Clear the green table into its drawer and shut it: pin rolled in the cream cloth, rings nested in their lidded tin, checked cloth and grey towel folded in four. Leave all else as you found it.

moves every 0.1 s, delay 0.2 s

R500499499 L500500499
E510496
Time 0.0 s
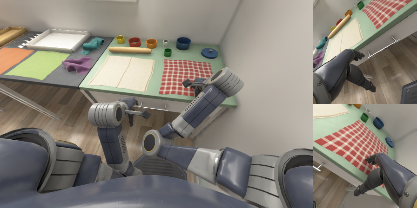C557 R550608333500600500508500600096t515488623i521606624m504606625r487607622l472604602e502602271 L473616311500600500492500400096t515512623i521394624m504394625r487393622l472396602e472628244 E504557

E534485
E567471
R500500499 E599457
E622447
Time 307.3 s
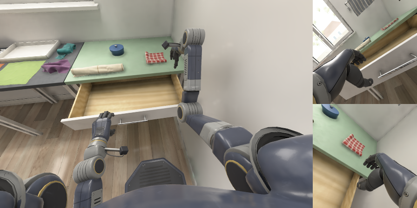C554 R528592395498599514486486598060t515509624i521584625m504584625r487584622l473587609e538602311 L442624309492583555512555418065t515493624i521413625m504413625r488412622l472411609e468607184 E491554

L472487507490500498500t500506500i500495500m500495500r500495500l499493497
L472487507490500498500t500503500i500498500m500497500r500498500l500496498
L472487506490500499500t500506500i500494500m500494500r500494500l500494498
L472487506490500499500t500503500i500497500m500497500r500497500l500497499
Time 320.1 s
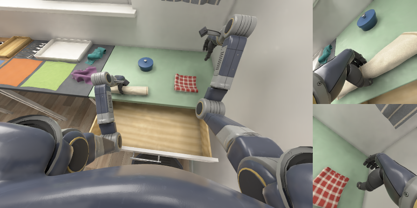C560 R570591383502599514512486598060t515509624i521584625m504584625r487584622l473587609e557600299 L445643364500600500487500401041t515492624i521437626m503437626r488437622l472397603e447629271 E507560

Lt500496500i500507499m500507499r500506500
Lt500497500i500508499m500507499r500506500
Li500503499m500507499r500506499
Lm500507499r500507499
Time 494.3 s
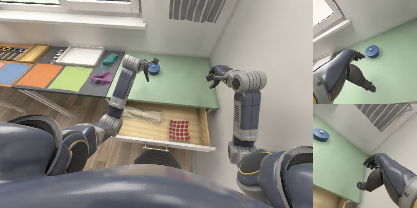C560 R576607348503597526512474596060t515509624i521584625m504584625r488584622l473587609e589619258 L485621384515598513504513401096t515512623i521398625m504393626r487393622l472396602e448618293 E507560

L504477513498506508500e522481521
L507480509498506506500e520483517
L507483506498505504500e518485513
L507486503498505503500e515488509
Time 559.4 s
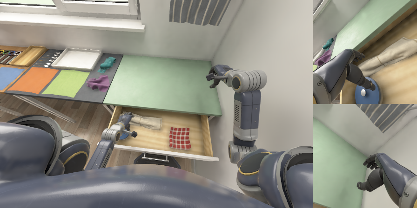C560 R576607349503597526512474596060t515509624i521584625m504584625r488584622l473587609e589619259 L457678315502599510482510402093t515507625i521399626m504398625r487399622l472402606e434617210 E507560

L516511514501504500500t500497500i500503500m500505500r500504500
L512513512501504500500t500497500i500504500m500505500r500504500l500501501
L508515508t500497500i500501500m499500500r500502500
L505516506500502499500t500492501i500504500m500501500r500502500l500501500
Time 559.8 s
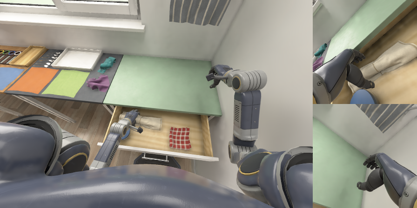C560 R576607349503597526512474596060t515509624i521584625m504584625r488584622l473587609e589619258 L464683321502599510475510404084t515502625i521403626m504403625r487404622l472404607e436621217 E507560

L502517504t499500500i500499500
L501517503500501500500t500496500i500502500m500502500
L501516502500501500500t500502500m500503500
L501515502t500497500m500501500
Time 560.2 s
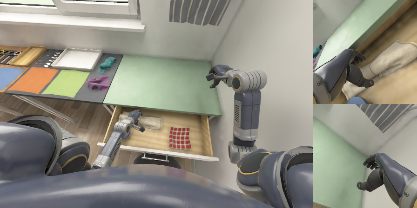C560 R576607349503597526512474596060t515509624i521584625m504584625r488584622l473587609e589619258 L467691324503599510472510405076t515497625i521406626m504405625r488407622l472406607e436624223 E507560

L500515501t500502500m500501500l500500501
L500514500t500497500r500501500l500501501
L500513499t500502500i500501500m500501500
L500513499t500497500
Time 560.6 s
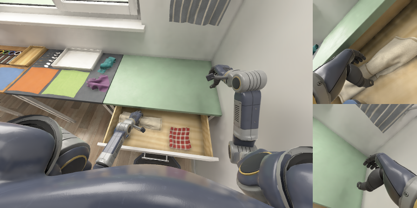C560 R576607349503597526512474596060t515509624i521584625m504584625r488584622l473587609e589619258 L467698325503599510471510405074t515496625i521408626m504407625r488407622l472406607e437625225 E507560

L500513500t500491500i500505500m500503500
L500512500t501485500i500507501m500504500
L499507499t500505500i500499500m499500500
Lt500510499m500498500
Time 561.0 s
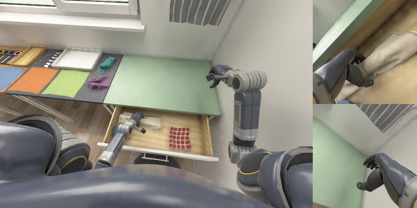C560 R576607349503597526512474596060t515509624i521584625m504584625r488584622l473587609e589619258 L468703325503599510471510405069t515493625i521409626m504408625r488408622l472407608e437626227 E507560

Lm500498500
hold
hold
Lt500494500i500503500m500505500r500505500l500504501
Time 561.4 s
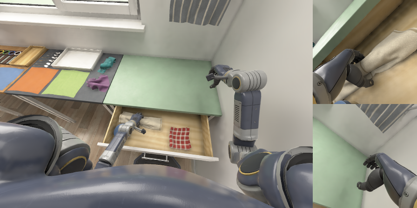C560 R576607349503597526512474596060t515509624i521584625m504584625r488584622l473587609e589619258 L467705325503599510471510405073t515497624i521409626m504409625r488408622l472407608e437626227 E507560

hold
Lt500494500i500503500m500505500r500505500l500505501
Lt500495500i500503500m500505500r500505500l500506500
Lt500495500i500503500m500505500r500505500l500506500
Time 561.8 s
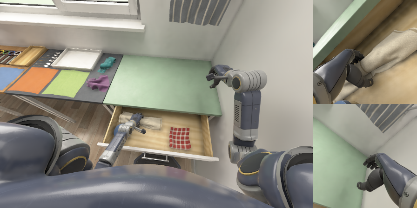C560 R576607349503597526512474596060t515509624i521584625m504584625r488584622l473587609e589619258 L467705325503599510471510405066t515493624i521411626m504413625r488412622l472411609e437626227 E507560

Lt500495500i500503500m500505500r500505500l500505500
Lt500496500i500504500m500505500r500505500l500506500
Lt500496500m500505500r500505500l500506500
Lt500496500i500504500m500505500r500505500l500505500
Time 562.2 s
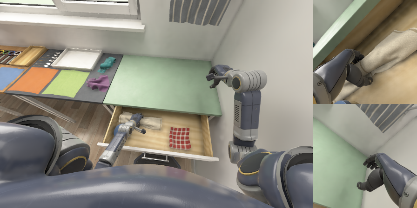C560 R576607349503597526512474596060t515509624i521584625m504584625r488584622l473587609e589619258 L467705325503599510471510405054t515487624i521415626m504419626r488419622l472419609e437626227 E507560

Lt500496500i500504500m500505500r500505500l500506500
Lt500496500i500504500m500505500r500505500l500506500
Lt500496500i500505500m500506500r500505500l500506500
Lt500496500i500505500m500506500r500505500l500505500
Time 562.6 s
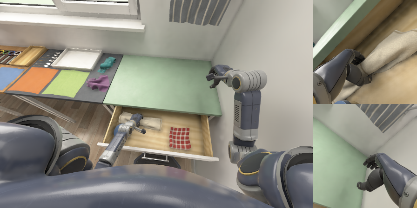C560 R576607349503597526512474596060t515509624i521584625m504584625r488584622l473587609e589619258 L467705325503599510471510405044t515482624i521420626m504425626r488425622l472427609e437626227 E507560

Li500506500m500506500r500505500l501505500
Lt499500500i500506500m500506500r500505500l501506500
Li500506500m500507499r500506500
Lt499498500i500506500m500507499r500506500l500505500
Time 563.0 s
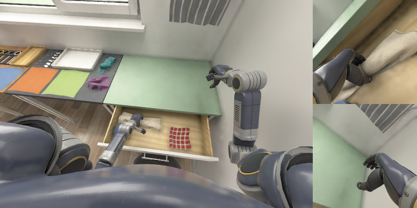C560 R576607349503597526512474596060t515509624i521584625m504584625r488584622l473587609e589619258 L467705325503599510471510405041t516485625i521427626m504430626r488430622l472432609e437626227 E507560

Li500507500m500507499r500506500l500505500
Li500507499m500507499r500506499l500505500
L500500499t499496499i500508499m500507499r500507499l500506500
Li500508499m500507499r500507499l500506500
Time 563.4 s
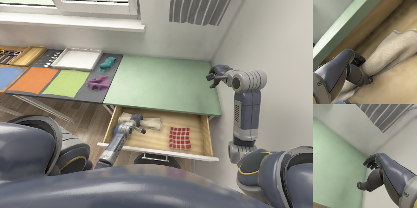C560 R576607349503597526512474596060t515509624i521584625m504584625r488584622l473587609e589619258 L467705325503599510471510405040t516488625i521432626m504434626r487435622l472437609e437626227 E507560

Lt499495499m500507499l500506500
Lt499494500i500507499m500507499r500506500l501506500
Lt499494500i500502499m500507499r500506500l501507499
Lm500507499r500506500l501507499
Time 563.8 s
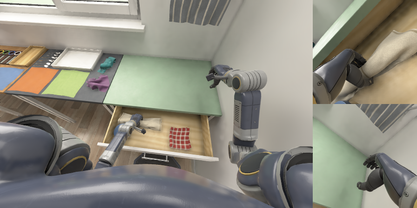C560 R576607349503597526512474596060t515509624i521584625m504584625r488584622l473587609e589619258 L468705325503599510471510405039t516493624i521437626m504440626r487441622l472443610e438626227 E507560

Lt498493500m501508499r501507499l501506499
Lt498485499i500506499m501504498r501503499l501498500
Lt499472497i499512497m501506496
Lt500460492i499517494m501509494r500502499l501497500
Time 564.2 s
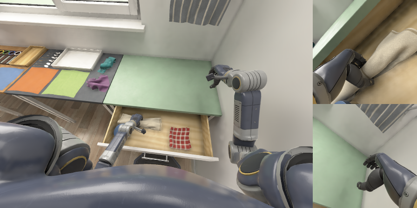C560 R576607349503597526512474596060t515509624i521584625m504584625r488584622l473587609e589619258 L468705325503599510471510405039t518495624i521438625m504443627r487445623l471448610e438626227 E507560

Lt500459491i499519493m501512494r501506497l501500500
Ll500502500
Li499520493m500513495
Lt500460491i499521493m500514495l500502500
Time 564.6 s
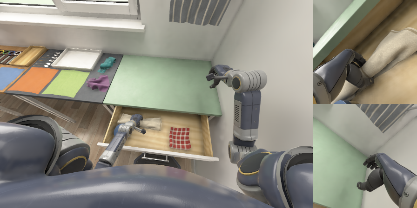C560 R576607349503597526512474596060t515509624i521584625m504584625r488584622l473587609e589619258 L468705325503599509471510405037t518492624i521438626m505442626r487444623l472446610e438626227 E507560

Lt500459491l500502499
Li500523492m501515494l501503499
Lt499458490m501516493l501503500
Li500523491l501503500
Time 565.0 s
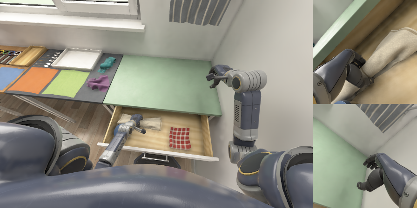C560 R576607349503597526512474596060t515509624i521584625m504584625r488584622l473587609e589619258 L468705325503599510471510405036t519491624i520438626m504442627r487444622l472447609e437626227 E507560

Lt499457490i499524491
Lm501516493l501503499
hold
Ll501503499
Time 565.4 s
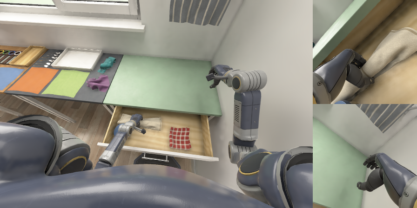C560 R576607349503597526512474596060t515509624i521584625m504584625r488584622l473587609e589619258 L468705325503599510471510405036t520492624i518439627m503443627r488445622l472449610e438626227 E507560

L499496499t499456490m502516493
L499492498
L499489498501500500500
L499488498i503524491
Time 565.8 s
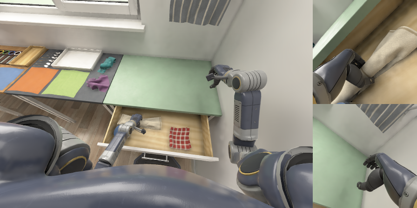C560 R576607348503597526512474596060t515509624i521584625m504584625r488584622l473587609e589619258 L467704325503599510471510405035t521491624i517439626m504443628r488445622l471450610e437626226 E507560

L500486498
L500485497m500517492
L500484496t497455489
L501482496
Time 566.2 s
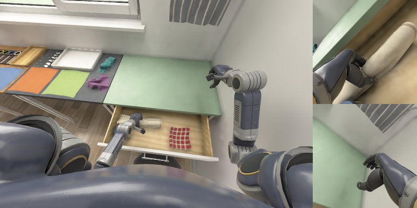C560 R576607348503597526512474596060t515509624i521584625m504584625r488584622l473587609e589619258 L467699324503599510470511405035t522492624i523440627m505444628r488445622l472450610e437625225 E507560

L501480495
L501478494
L501477494i496524491
L501477494r500504498
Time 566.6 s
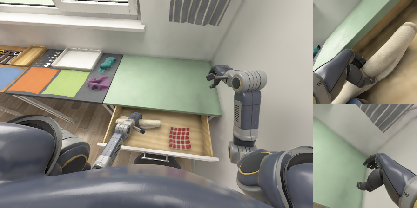C560 R576607348503597526512474596060t515509624i521584625m504584625r488584622l473587609e589619258 L468690322503599510470511405035t522492624i523440627m503444628r488445622l472450610e436623220 E507560

L502477494t497454489
L502478494m502517492
L501484496
hold
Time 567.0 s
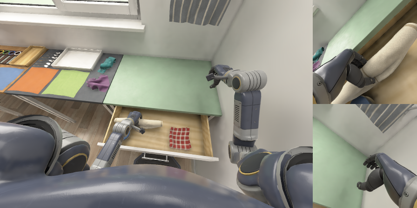C560 R576607349503597526512474596060t515509624i521584625m504584625r488584622l473587609e589619258 L469681320503599510471511405036t522493624i525441627m504445628r487445622l472450610e435621217 E507560

hold
hold
hold
hold
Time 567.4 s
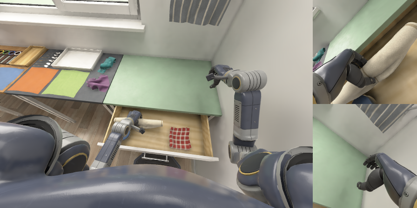C560 R576607349503597526512474596060t515509624i521584625m504584625r488584622l473587609e589619258 L469679320503599510471511405036t523493624i526441627m505444628r487445622l472450610e435621216 E507560

hold
hold
hold
hold
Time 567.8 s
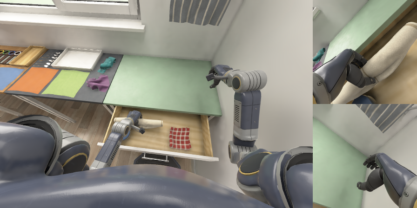C560 R576607349503597526512474596060t515509624i521584625m504584625r488584622l473587609e589619258 L469679320503599510470511405036t523493624i526441627m505444628r487445622l472450610e435621216 E507560

hold
L501497499
L505486498
L510475496
L513470495
L513470496
L514471497
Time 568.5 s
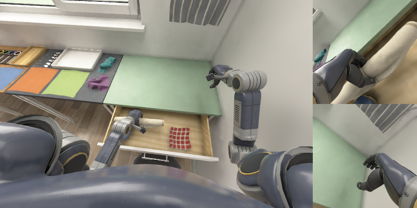C560 R576607349503597526512474596060t515509624i521584625m504584625r488584622l473587609e589619258 L472672319503599510470511405036t523493624i526441627m505445628r487445622l472450610e436620215 E507560

L515472499
L516474502
L518476506
L521478510
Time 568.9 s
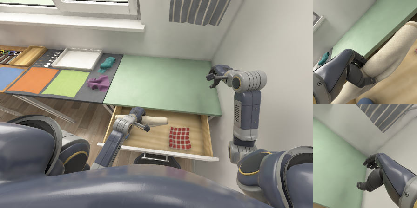C560 R576607349503597526512474596060t515509624i521584625m504584625r488584622l473587609e589619258 L477662318503599510471511405036t523493624i526441627m505444628r487445622l472450610e437621217 E507560

L523480513
L524481515
L524482515499500500500t496452489
L522484516i493524490
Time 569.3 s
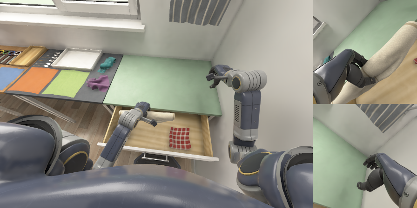C560 R576607349503597526512474596060t515509624i521584625m504584625r488584622l473587609e589619258 L488652323503599510471511405037t522494625i526441627m505444629r487445622l472450610e441627231 E507560

L521487516t497450488i493524490m500518491
L517494517t498449488
L514500519m501519491
L511504520i494524490
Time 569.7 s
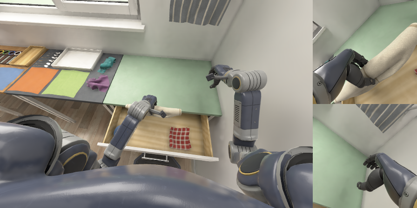C560 R576607348503597526512474596060t515509624i521584625m504584625r488584622l473587609e589619258 L496646330503599510471510405038t521496625i527442627m504443629r487444622l472451609e444630243 E507560

L510507519
L508509518i496526490
L506509516t498450488
L503510514
